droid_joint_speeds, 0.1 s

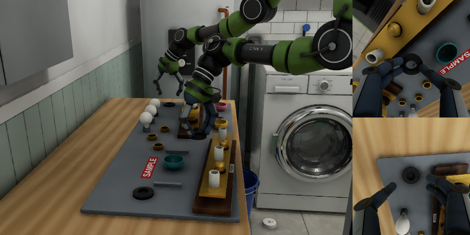R joints 32 26 49 30 -45 131, 595 -492 74, 0 0 -100, -100 -3 0, 61, tips 0 -40 145, 12 39 147, -12 39 147. L joints -40 2 87 -40 -82 -97, 435 12 97, 0 0 -100, 78 63 0, 32, tips 0 25 145, 12 -24 146, -12 -25 147. Torso joints 760. Base. Camera 373 971 470, 12 -94 -33, -99 -13 -1

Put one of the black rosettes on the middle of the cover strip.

[0.00, 0.02, -0.05, 0.02, 0.03, -0.03, 0.51, 0.000, 0.000, 0.000, 0.000, 0.000, 0.000, 0.000, 0.000, 0.000, 0.18, -0.49, 0.82, 0.04, -0.15, -0.35, 0.86, 0.000, 0.000, 0.000, 0.000, 0.000, 0.000, 0.000, 0.000, 0.000, 0.000, 0.000, 0.000, 0.00]
